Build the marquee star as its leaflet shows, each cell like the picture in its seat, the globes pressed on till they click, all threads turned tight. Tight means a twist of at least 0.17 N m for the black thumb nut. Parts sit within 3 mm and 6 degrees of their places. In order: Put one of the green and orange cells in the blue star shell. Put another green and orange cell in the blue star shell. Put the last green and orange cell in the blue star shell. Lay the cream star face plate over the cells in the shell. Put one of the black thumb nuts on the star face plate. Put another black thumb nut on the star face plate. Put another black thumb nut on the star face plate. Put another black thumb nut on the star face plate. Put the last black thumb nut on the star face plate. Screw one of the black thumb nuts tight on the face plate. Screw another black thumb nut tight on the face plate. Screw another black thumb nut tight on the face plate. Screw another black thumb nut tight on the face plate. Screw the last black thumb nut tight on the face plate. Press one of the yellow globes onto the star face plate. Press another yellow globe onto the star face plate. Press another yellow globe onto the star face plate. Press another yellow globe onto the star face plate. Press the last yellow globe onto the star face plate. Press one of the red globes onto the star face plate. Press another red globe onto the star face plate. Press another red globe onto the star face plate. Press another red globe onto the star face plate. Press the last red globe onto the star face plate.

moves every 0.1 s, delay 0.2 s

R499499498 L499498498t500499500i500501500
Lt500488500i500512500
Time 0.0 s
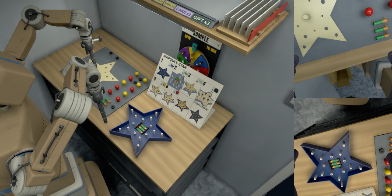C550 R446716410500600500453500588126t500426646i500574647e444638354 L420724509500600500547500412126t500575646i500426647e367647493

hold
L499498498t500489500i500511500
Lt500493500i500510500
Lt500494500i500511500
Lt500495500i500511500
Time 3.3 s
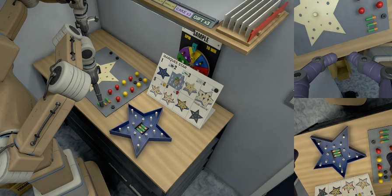C550 R446685410500600500453500588126t500426646i500574647e447613356 L419693508500600500547500412016t500517646i500484646e368618494

hold
hold
B500500498
B499499491
B498498480
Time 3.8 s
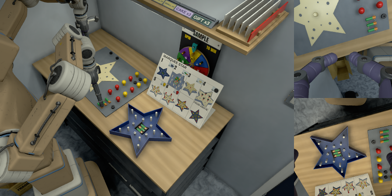C550 R446685410500600500453500588126t500426646i500574647e447613356 L419693508500600500547500412016t500517646i500484646e368618494

B497497469
B496496459
B495495449
B495494441
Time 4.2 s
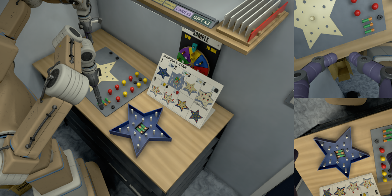C550 R448685404500600500458500591126t500426646i500574647e445613348 L428693504500600500542500409016t500517646i500484646e377618492

B494493434
B493492426
B492492421
B492492418
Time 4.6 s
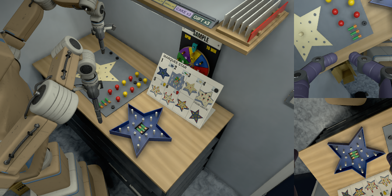C550 R451685383500600500478500597126t500426646i500574647e438613331 L451693485500600500522500403016t500517646i500484646e398618484

B492492415
B491492414
B491492417
B492492419
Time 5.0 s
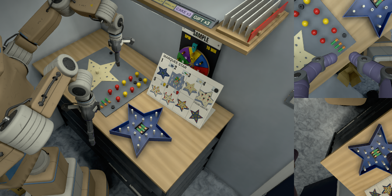C550 R450685362500600500498500600126t500426646i500574647e424613311 L471693461500600500502500400016t500517646i500484646e421618470

R498499499 B493492421
B493493427
B493493432
B494494441
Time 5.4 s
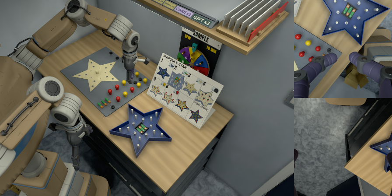C550 R443685337500600500524500597126t500426646i500574647e407613296 L488693427500600500476500403016t500517646i500484646e440618451

B495495449
B497496460
B497497468
B498498480
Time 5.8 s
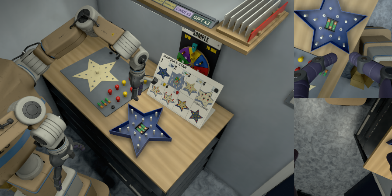C550 R435685323500600500538500593126t500426646i500574647e394613288 L494693406500600500462500407016t500517646i500484646e450618437

hold
hold
hold
hold
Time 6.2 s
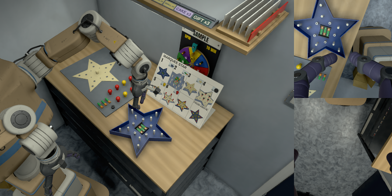C550 R433685320500600500541500591126t500426646i500574647e391613286 L495693400500600500459500409016t500517646i500484646e452618433

hold
hold
hold
hold
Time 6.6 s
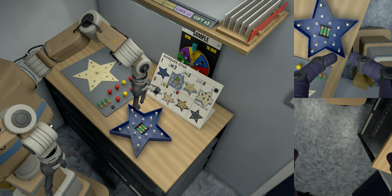C550 R433685320500600500541500591126t500426646i500574647e391613286 L495693401500600500459500409016t500517646i500484646e452618433

hold
hold
L497501498
L496506496499498501500
L494512493497497503500
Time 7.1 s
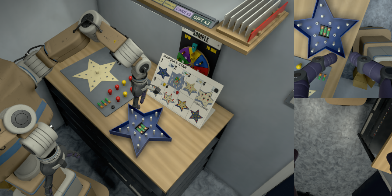C550 R433685320500600500541500591126t500426646i500574647e391613286 L495693401500600500459500409016t500517646i500484646e452618433

L493518491496496504500
L491524489495494505500
L489528487494492506500
L486532484493491508500
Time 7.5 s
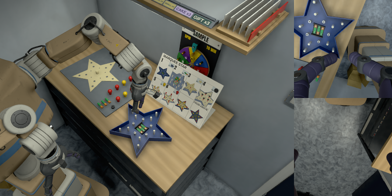C550 R433685320500600500541500591126t500426646i500574647e391613286 L493701397495600495465493407016t500517646i500484646e454623434

L483535482492489509500
L479538482491486510500
L477538482490483511500
L474538481490481513500
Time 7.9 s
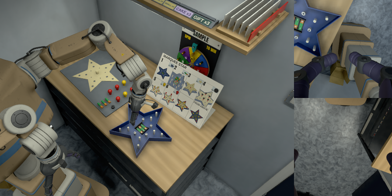C550 R433685320500600500541500591126t500426646i500574647e391613286 L485717389482597481485478404016t500517646i500484646e458634438

L473536481490478515500
L471534482490475517500e498543520
L471531484490473518500e493544524
L473528488491470519500e489542527
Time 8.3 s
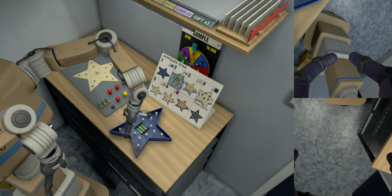C550 R433685320500600500541500591126t500426646i500574647e391613286 L476731382472589464516467407016t500517646i500484646e459650446

L474524491492467521500e485539529
L477519495493465522500e480535531
L483514499494464522500e477530531
L496511497496463518500e477527526
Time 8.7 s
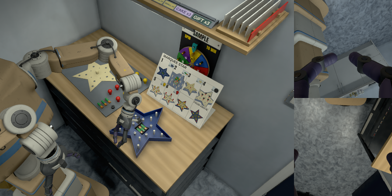C550 R433685320500600500541500591126t500426646i500574647e391613286 L465742378470574439569473433017t500517646i500484646e453665458

L519505488500464509500e485523512
L542499479502465499500e494526497
L556492476503467493500e499526488
L561487481503464492500e499528485
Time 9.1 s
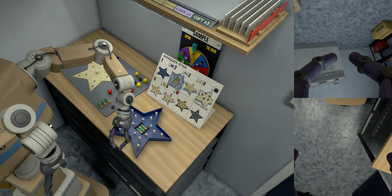C550 R433685320500600500541500591126t500426646i500574647e391613286 L473744373491571430593481469017t500517646i500484646e447676464

L560482489500457497500e497530484
L554479497493447505500e494531485
L545479501485441513500e493530485
L535479503477441517500e492528484
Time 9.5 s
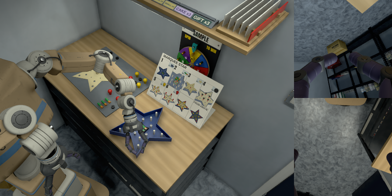C550 R434685320500600500541500591126t500426646i500574647e391613286 L499738368533571438594479526017t500517646i500484646e445687458

L526475501472443517500e490530481
L517462495468447512500e488535473
L508446490466453506500e484541462
L500439496468459501500e479543455
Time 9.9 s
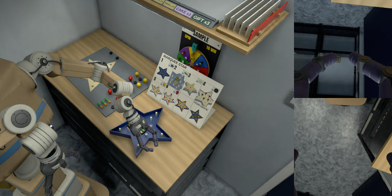C550 R434685320500600500541500591126t500426646i500574647e391613286 L512725369566559454538527589017t500517646i500484646e441699451

L496448517465457505500e472541455
L494472543453446516500
L492502558444441524500
L487522562442440526500
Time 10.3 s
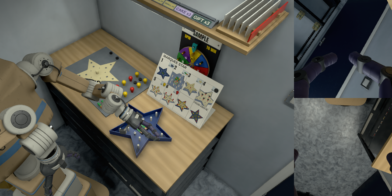C550 R433685320500600500541500591126t500426646i500574647e391613286 L513709376582550471484567572017t500517646i500484646e429717432

L483532559445442524500
L478536553452446521500
L473538549457447519500e475508504
L469536542463450518500e477506503
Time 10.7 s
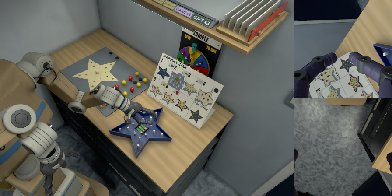C550 R433685320500600500541500591126t500426646i500574647e391613287 L505725404573568494435566463017t500517646i500484646e413725427

L467534536468454516500e479505502
L467531530472459514500e480505501
L469527525477463512500e482504501
L471523521481467510500e485502501
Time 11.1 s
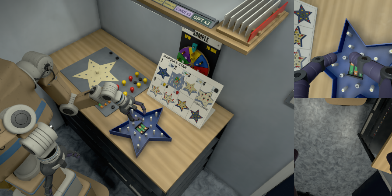C550 R433685320500600500541500591126t500426646i500574647e391613287 L493739418558581501461529413017t500517646i500484646e402728426

L475517516485473508500e488501502
L478514512488478507500e490501501
L484509508492484505500
L490505504496491503500
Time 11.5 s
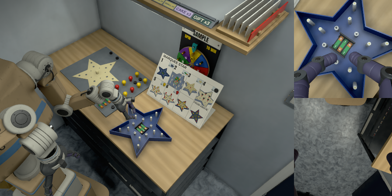C550 R433685320500600500541500591126t500426646i500574647e391613287 L483747426547588502498504400017t500517646i500484646e396729425

L495501502
hold
L499498499500500500500
hold
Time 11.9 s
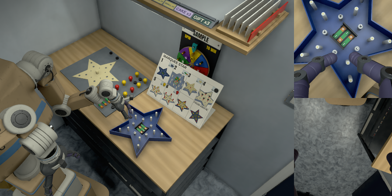C550 R433685320500600500541500591126t500426646i500574647e391613287 L480749427544590503506500400017t500517646i500484646e395729425

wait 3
L499498500
hold
L499498499
L499498499
hold
L498499503500501500500
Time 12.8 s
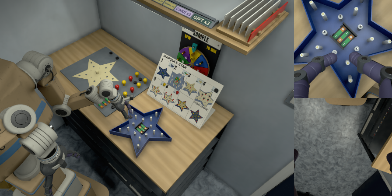C550 R433685320500600500541500591126t500426646i500574647e391613287 L481749427544590502506500400017t500517646i500484646e395729425

L495501510500502501500
L491505521500505503500
L486511534501509506500
L480516545501514508500
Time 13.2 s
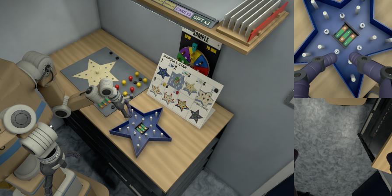C550 R433685320500600500541500591126t500426646i500574647e391613287 L479751433541591500501500400017t500517646i500484646e395729421

L474520551502519511500
L469521552503522513500
L464522553504525515500
L460522551505525515500
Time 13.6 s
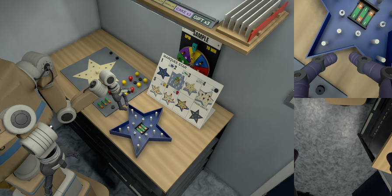C550 R433685320500600500541500591126t500426646i500574647e391613287 L468760454526596493473500404017t500517646i500484646e402728417

L458522547507524513500
L455522543507523512500
L456520536507519510500
L462517528506514507500
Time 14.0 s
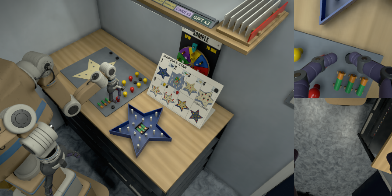C550 R433685320500600500541500591126t500426646i500574647e391613286 L453769471508600495446500416017t500517646i500484646e402728427

L471513520504509504500
L481509512502505503500
L491503505
hold
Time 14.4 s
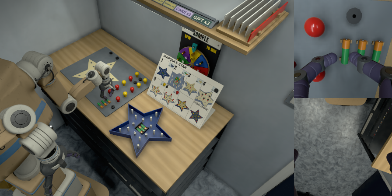C550 R433685320500600500541500591126t500426646i500574647e391613286 L441775480500600499434500425017t500517646i500484646e396728430

L498498499501500500500
hold
hold
L499505499500504499500
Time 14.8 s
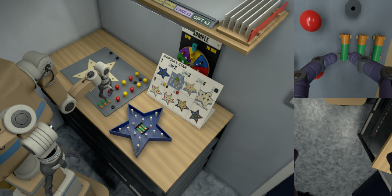C550 R433685320500600500541500591126t500426646i500574647e391613286 L440775480500600500434500425017t500517646i500484646e396728430

L499511499500507499500
L498517498500507500500
L498520499500504500500
L498517499500502500500
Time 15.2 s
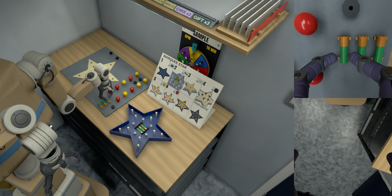C550 R433685320500600500541500591126t500426646i500574647e391613286 L440780480500600500428500430017t500517646i500484646e395728429

L499511500
L499508499
hold
Li500501500
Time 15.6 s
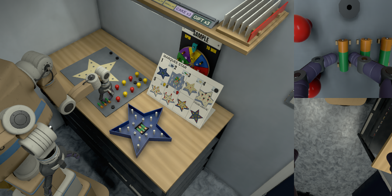C550 R433685319500600500541500591126t500426646i500574647e391613287 L440784480500600500427500431016t500516645i500484646e396728429

Lt500494498i500510497
Lt500488495i500519492
L499504499t500482493i500526488
L499500500t500483493i500523488
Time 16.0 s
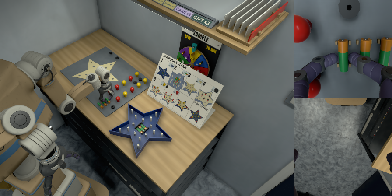C550 R433685320500600500541500591126t500426646i500574647e391613287 L440784480499600500427499431010t500515644i500488644e396728429

L499499500t500479490i500529483
Lt500479489i500530482
L499499500t500478489i500531482
hold
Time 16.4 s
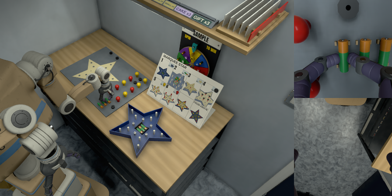C550 R433685320500600500541500591126t500426646i500574647e391613287 L440784480500600500427499431007t500513644i500489644e395728429

hold
L499499500
hold
hold
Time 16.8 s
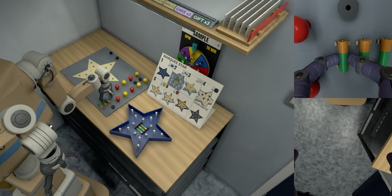C550 R433685320500600500541500591126t500426646i500574647e391613287 L440784480500600500427500431007t500513644i500489644e395728428

hold
L500490499
L502481496
L513472485
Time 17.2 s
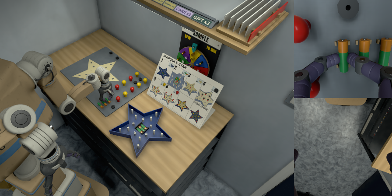C550 R433685320500600500541500591126t500426646i500574647e391613287 L440782480500600500427500431007t500513644i500489644e395728428

L525471472500499500500
L536475461
L542481455499499500500
L546488451499498500500
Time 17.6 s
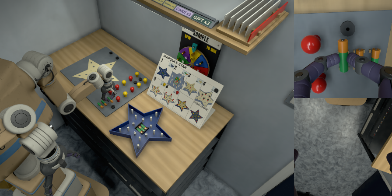C550 R433685320500600500541500591126t500426646i500574647e391613286 L451772468500600501428500431007t500513644i500489644e397728429

L547494450
L547498450499498499500
L547499450
L547501450
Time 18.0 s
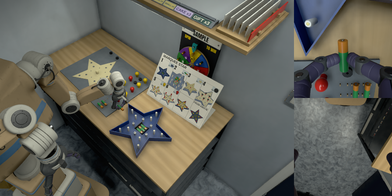C550 R433685320500600500541500591126t500426646i500574647e391613286 L468770450499600500429500429007t500513644i500489644e406727429

L546504452500499499500
L542509456500498499500
L534512464
L521515476
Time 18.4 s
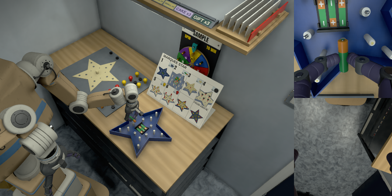C550 R433685320500600500541500591126t500426646i500574647e391613286 L486773431499600501430500428007t500513644i500489644e419723426

L509515489
L502510496
hold
hold
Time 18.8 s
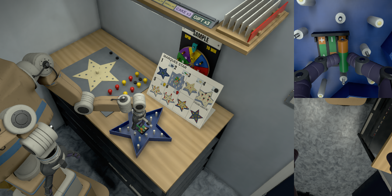C550 R433685320500600500541500591126t500426646i500574647e391613286 L492779425499600500431500428007t500513644i500489644e424720423

hold
L498499501
L498500502
L498503501
L498506500
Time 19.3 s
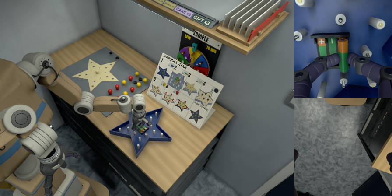C550 R433685320500600500541500591126t500426646i500574647e391613286 L493780425500600500431500428007t500513644i500489644e424720423

L498507500
L499505500
hold
hold
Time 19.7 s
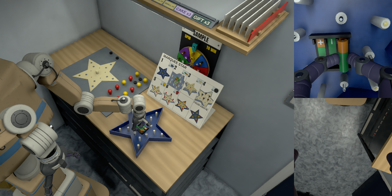C550 R433685320500600500541500591126t500426646i500574647e391613286 L492782425500600500431500428007t500513644i500489644e424720423

hold
Lt500489495i500517492
Lt500499500i500501500
L499496499500495500500t500501500i500500501
L499490498500485500500t500499500i500501500
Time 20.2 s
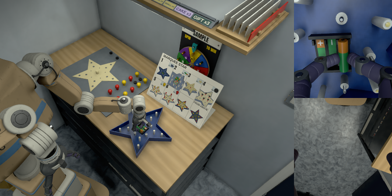C550 R433685320500600500541500591126t500426646i500574647e391613287 L492782425500600500431500427010t500514644i500488645e424720423

L499486498500470499500t500489496i500518492
L498486499500456500500t500475486i500537475
L498490499500448500500t500466476i500546460
L499493499500443500500t500469478i500540465
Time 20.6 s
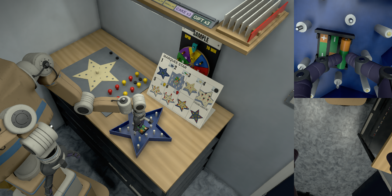C550 R433685320500600500541500591126t500426646i500574647e391613286 L493779425500600500462500407000t500508642i500497641e424720423

L499496500500444500500t500504504i500494506
L499498500500444500500i500495506
L498499499500451500500t500503504
L498500499501462500500t500498501i500501502
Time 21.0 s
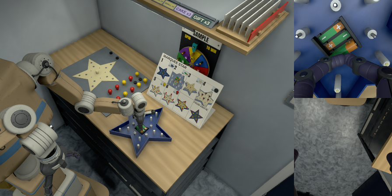C550 R433685320500600500541500591126t500426646i500574647e391613286 L493778425500600499549499413000t500511645i500494646e427719422

L499503500501476500500t500496500
L499503500t500495500
Lt500490495i500515492
Lt500475485i500535475
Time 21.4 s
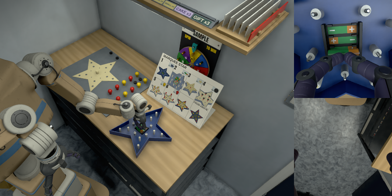C550 R433685320500600500541500591126t500426646i500574647e391613286 L493778425501600500572500431000t500508646i500494647e429718421

L499498500500500500500t500464472i500549454
Lt500463471i500549451
Lt500464472i500549452
hold
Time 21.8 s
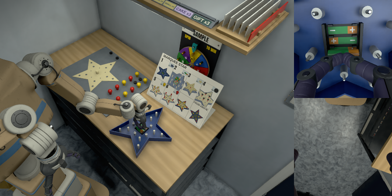C550 R433685320500600500541500591126t500426646i500574647e391613287 L493779425500600500573500431000t500505644i500496646e429718421

Lt500465473
L498498499
L497498499500501500500t500470478i500544461
Lt500475483i500538470
L497502499t500481487i500531478
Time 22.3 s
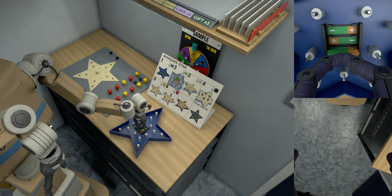C550 R433685320500600500541500591126t500426646i500574647e391613286 L493779425500600500572500431000t500505644i500496646e429718421

L498507499t500487492i500523486
L498510499t500494495i500514492
L498513500t500478486i500533476
L498513500t500466474i500546455
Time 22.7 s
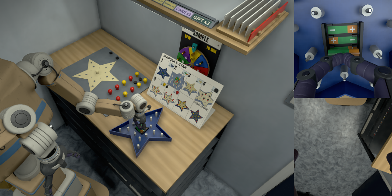C550 R433685320500600500541500591126t500426646i500574647e391613286 L493780425501600500572500431000t500507644i500497645e429718420

L498511499t500465474i500546455
L497511500t500503503i500498503
hold
hold
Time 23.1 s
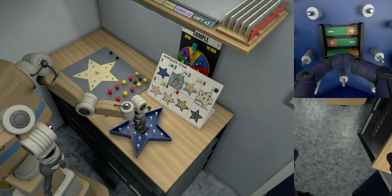C550 R433685320500600500541500591126t500426646i500574647e391613287 L493782424501600500572499431000t500506643i500497644e429717418

L496512501t500502503
Lt500501503
Li500500502
L495511502t500493497i500515493
